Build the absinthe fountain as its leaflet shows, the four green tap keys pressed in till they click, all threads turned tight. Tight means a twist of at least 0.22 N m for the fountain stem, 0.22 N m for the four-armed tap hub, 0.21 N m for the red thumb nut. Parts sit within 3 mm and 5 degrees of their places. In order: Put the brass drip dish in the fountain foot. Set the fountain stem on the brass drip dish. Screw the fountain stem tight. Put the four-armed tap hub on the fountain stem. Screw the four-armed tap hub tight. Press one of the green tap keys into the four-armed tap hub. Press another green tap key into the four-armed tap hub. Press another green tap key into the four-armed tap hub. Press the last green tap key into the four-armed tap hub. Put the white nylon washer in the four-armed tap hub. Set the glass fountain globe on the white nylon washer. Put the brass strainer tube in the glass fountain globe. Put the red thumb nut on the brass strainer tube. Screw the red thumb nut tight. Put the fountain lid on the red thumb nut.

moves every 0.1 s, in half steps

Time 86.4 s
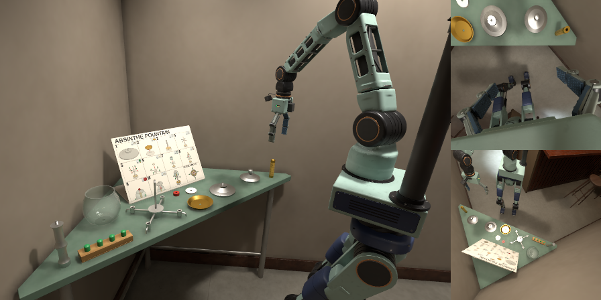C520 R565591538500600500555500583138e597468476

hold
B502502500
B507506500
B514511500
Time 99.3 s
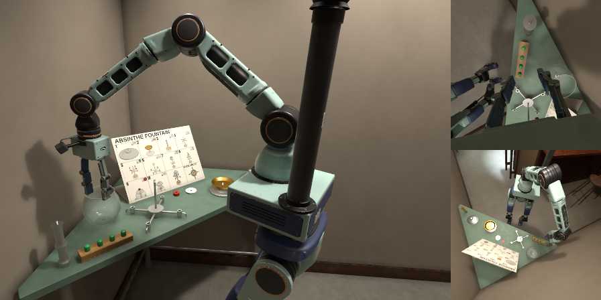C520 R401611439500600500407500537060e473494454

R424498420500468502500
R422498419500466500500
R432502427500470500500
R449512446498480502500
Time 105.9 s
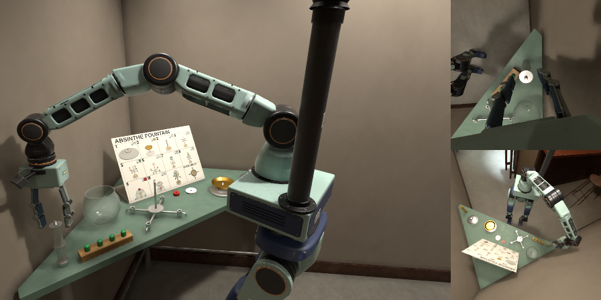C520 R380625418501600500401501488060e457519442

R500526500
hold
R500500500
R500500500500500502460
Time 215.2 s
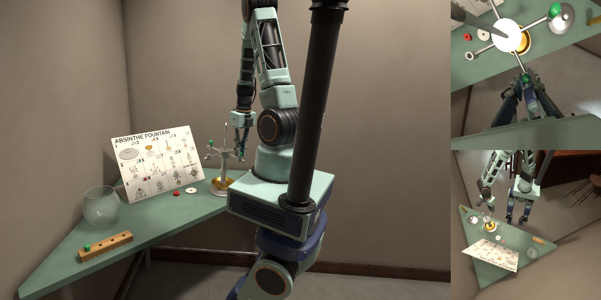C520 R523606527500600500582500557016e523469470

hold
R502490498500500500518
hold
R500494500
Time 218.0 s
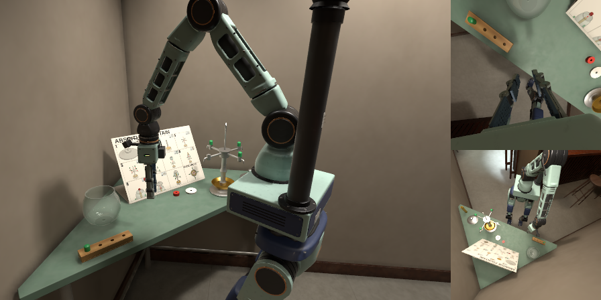C520 R441621463501600500494500600034e487478448

R421528435500480502500
R417528434500482502500
R419528436500482502500e451544464
R419528434498480502500e453548466
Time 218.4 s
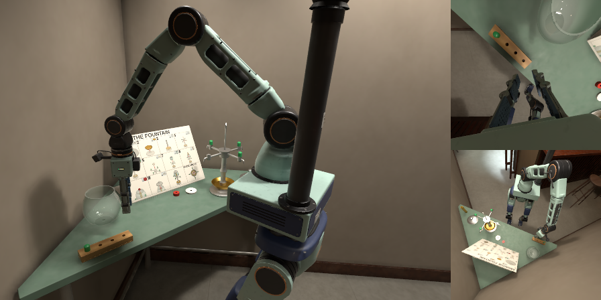C520 R423628449501600500480500598034e475488442

R421528435498480502500
R419530436500480502500
R419528436500482502500
R421528435500482502500
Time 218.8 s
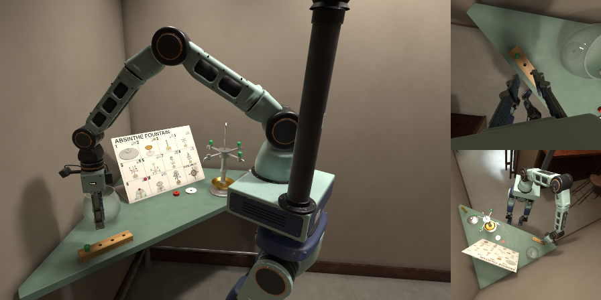C520 R403635434501600500464500593034e465500435

R438530450500484502500
R460530469498490502500
R479524484
R493516495
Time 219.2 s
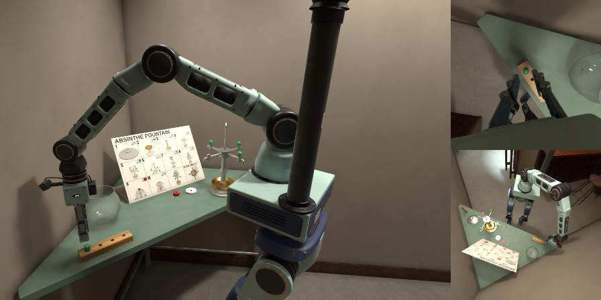C520 R395640428501600500458500591034e460511432

hold
hold
hold
R502522502
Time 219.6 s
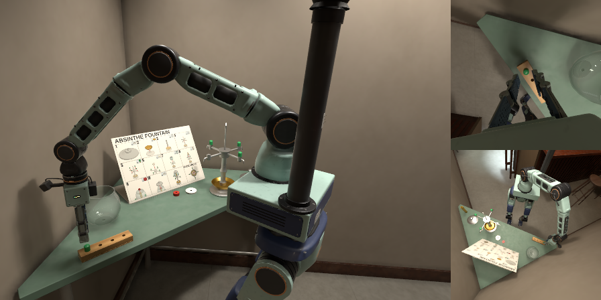C520 R395641428500600500458500591034e459511432

R504542501
R504546501
R500536500
R500532500
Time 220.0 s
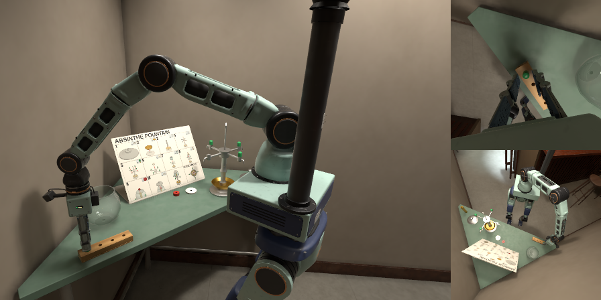C520 R396649428500600500458500591034e457517432

R500530500
R500518500
hold
R500500500
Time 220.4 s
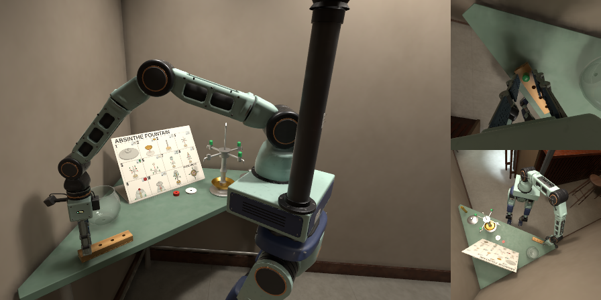C520 R396653428500600500458500591034e456520432

R500500500502498500465
hold
R500500500500500500500
hold
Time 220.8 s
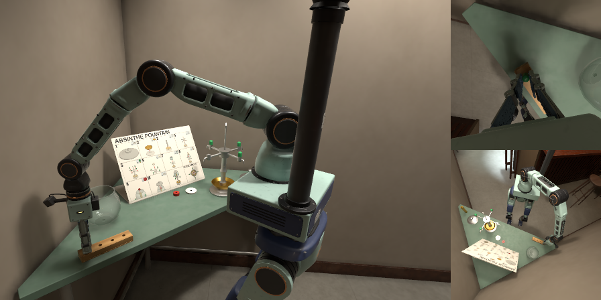C520 R395653428500600500458500591017e456520431

hold
hold
hold
hold
R500474500
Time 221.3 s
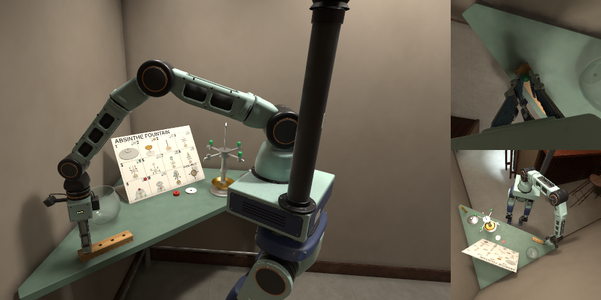C520 R396653428500600500458500591016e456520431

R505446503500502500500
R520432523500506500500
R541438547500512498500
R557446565500516498500
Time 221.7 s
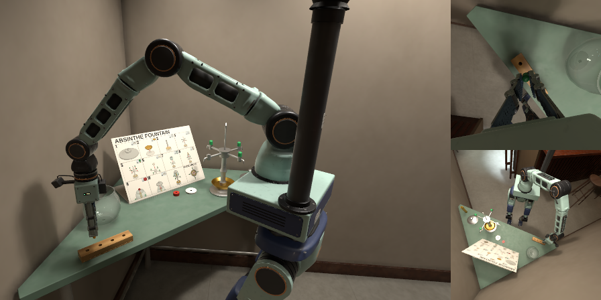C520 R400641433499600500462500592016e461507434

R566456573500520498500
R569462577500520498500
R567464579500520498500
R567464575500520498500
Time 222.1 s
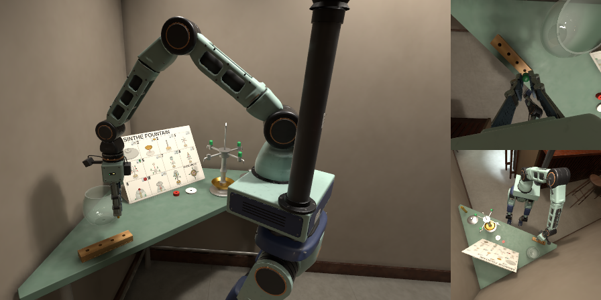C520 R417631451499600500478500598016e470494442

R569462577500520498500
R569462577500520498500
R567464575500518498500
R567464577502520498500
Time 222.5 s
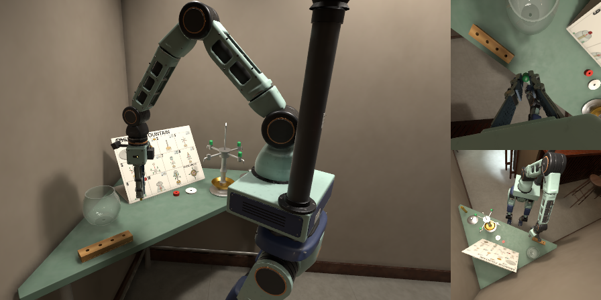C520 R432623467499600500493500600016e481484450

R567462575502520498500
R567462575500522498500
R567462577500524500500
R567464575500524500500
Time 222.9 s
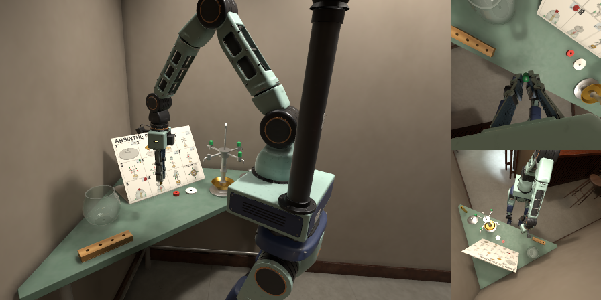C520 R447614483499600500510500600016e493476456

R569462577500526498500
R569462575500528498500
R569464577500528498500
R567464575502526500500e534484506
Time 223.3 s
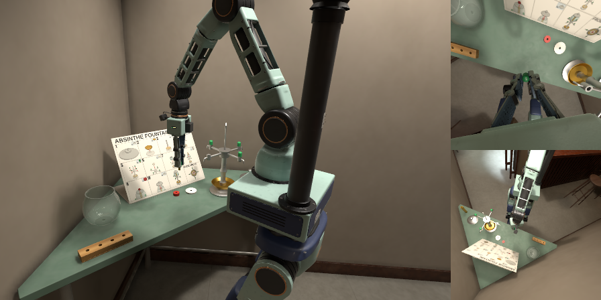C520 R462606500500600500530501595016e503471459

R567462577502526500500
R567462577500528498500
R569466579500528498500
R569470577500526500500
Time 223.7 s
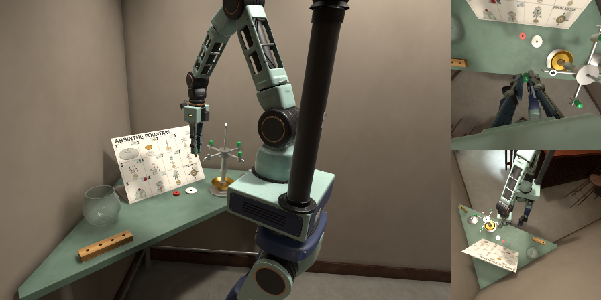C520 R477598516499600500549501587016e511469462

R568476573502526500500
R556490563502522498500
R539504546500516498500
R518510523
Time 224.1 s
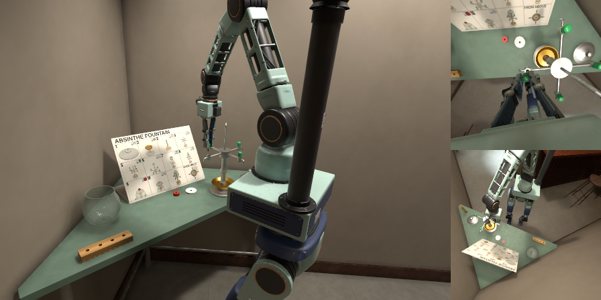C520 R487597527500600499560501580016e514469466

R505510507502502500500
hold
R500504500
hold
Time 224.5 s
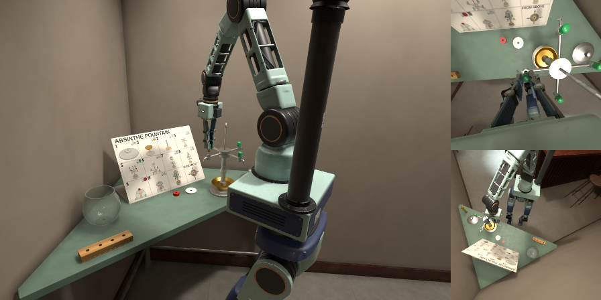C520 R488598528500600500561500579016e513470467

hold
hold
R500506498
R502514498
R502520500
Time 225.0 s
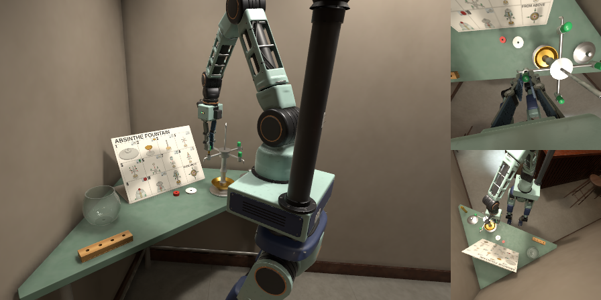C520 R488600528500600500561500579016e513470468

R500522500
R500524500
R500524500
R500520500
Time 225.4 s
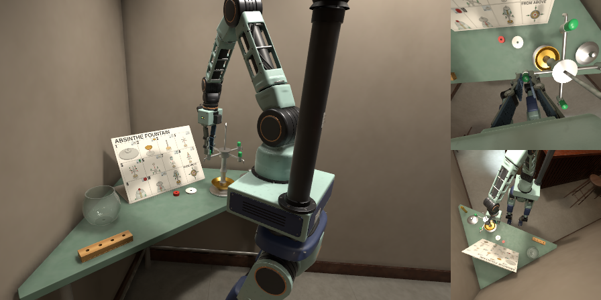C520 R488605528500600500561500579016e511472471

R500516500
R500520500
R500526500
R500526500
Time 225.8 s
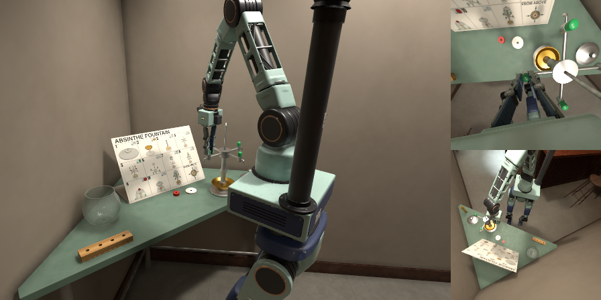C520 R488605528499600501561500579016e511473471

hold
R500514500
R500504500
R500496498
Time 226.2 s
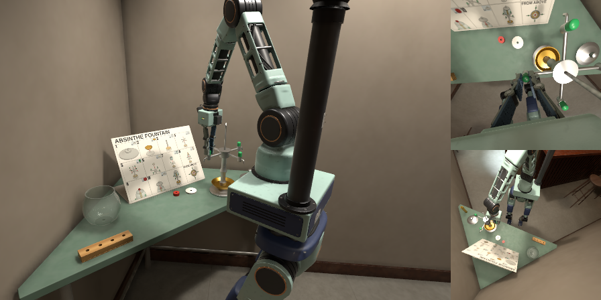C520 R488606528500600500561500579016e511473471

R500492498
R500490500
hold
hold
R500490498500500500518
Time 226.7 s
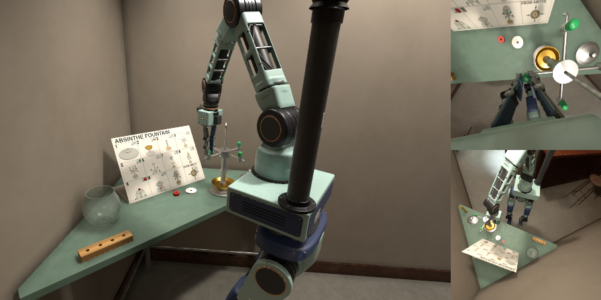C520 R488605528500600500561500579016e511473471

hold
R500492500
hold
hold
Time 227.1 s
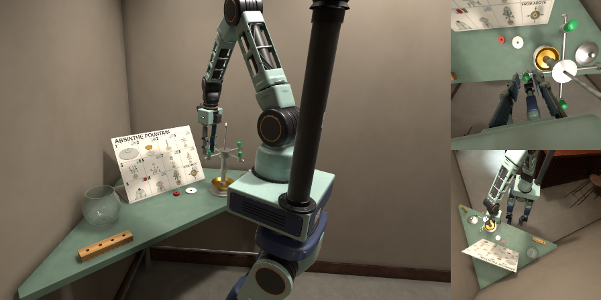C520 R488604528500600500561500579034e511472470

hold
R502490498
R500472498
R491466504500486500517
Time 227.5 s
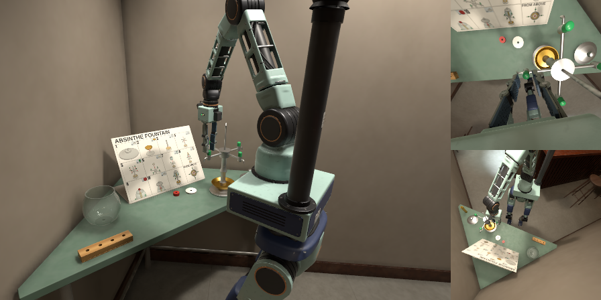C520 R488600528500600500560500580035e512471469

R478478514500460500500
R466500523500440500533
R460520524500432498500
R457532522500430500516
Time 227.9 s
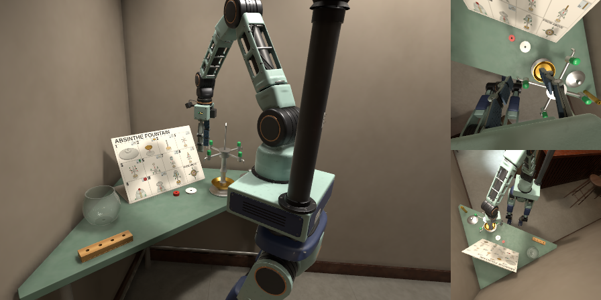C520 R481601533501600500520500598071e511473473

R457534522500430500500
R461548521500436500500
R469572518502448502500
R476592515502458502500
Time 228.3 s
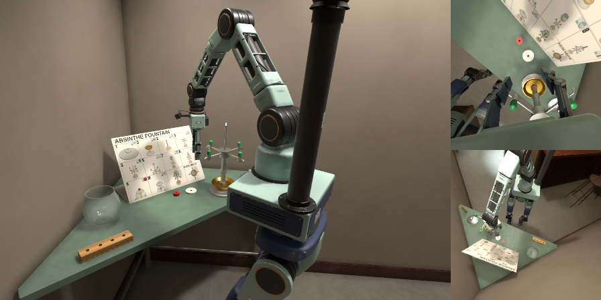C520 R473614537500600500475500597076e507482483

R482602511500468502500
R483606509500472502500
R484608511502472502500
R485594509502478500500
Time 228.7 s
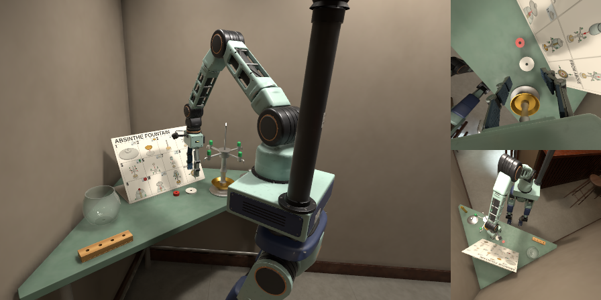C520 R469637539500600499454501589076e502496494

R491576504502486500500e474554525
R494552503502492502500e482536513
R500528502
R502512500
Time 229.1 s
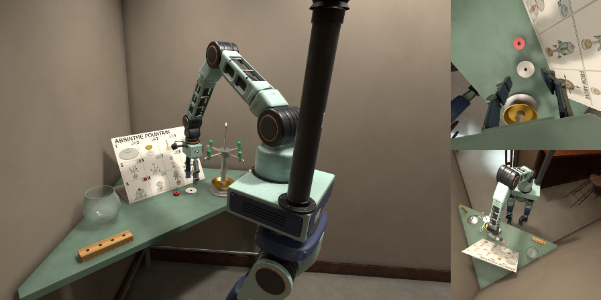C520 R468647540500600500450500586076e498505499

hold
R500500500500500500500
hold
hold
hold
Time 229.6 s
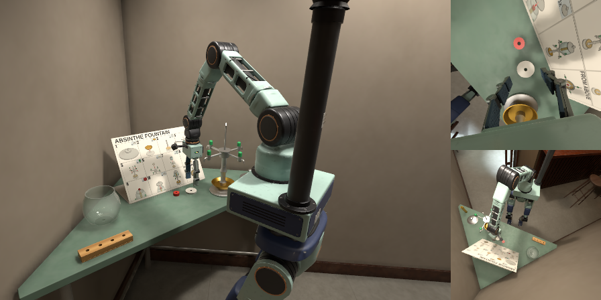C520 R468647540500600500450500586076e498505499

R498534498
R493566497
R496564499
R498538500
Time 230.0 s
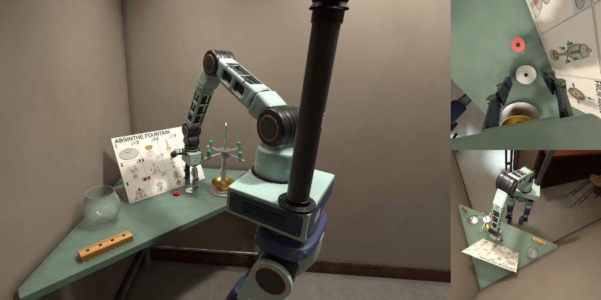C520 R468657539500600499450501586076e495513501

R500516500
R500506500
hold
R500500500500500500460
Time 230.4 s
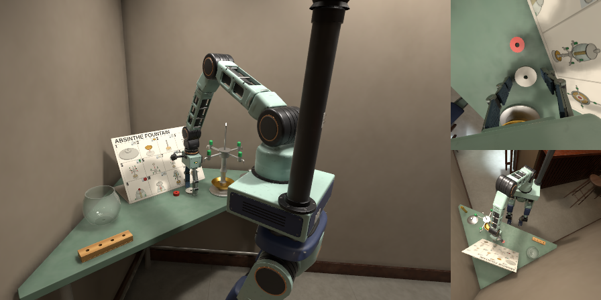C520 R468660539500600500450500587076e495515502

R500498500500500500460
R500500500500500500460
R500500500500500500460
R500500500500500500460
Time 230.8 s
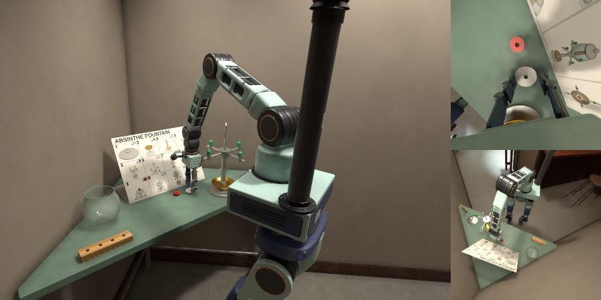C520 R468659540500600500450500587052e495515502

R500500500500500500490
R500500500500500500490
R500500500500500500490
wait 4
R500480500
R502454500
